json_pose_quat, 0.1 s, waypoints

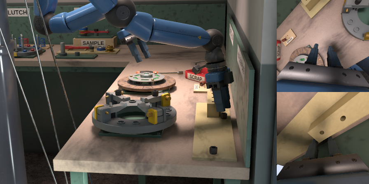R 640 -184 49, 15 -14 -98, 66 75 0, 32. L 400 66 178, 38 -18 -91, -85 -45 -27, 30. Base. Camera 228 -1557 511, 9 96 -28, 99 -10 -2
{"right": {"position": [0.640, -0.184, 0.049], "rotation": [0.097, 0.351, 0.931, -0.036], "gripper": 0.032}, "left": {"position": [0.400, 0.066, 0.178], "rotation": [0.024, -0.824, 0.524, -0.215], "gripper": 0.030}, "base": [0.000, 0.000, 0.000]}

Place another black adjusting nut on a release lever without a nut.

{"right": {"position": [0.640, -0.187, 0.044]}, "left": {"position": [0.400, 0.066, 0.177]}}
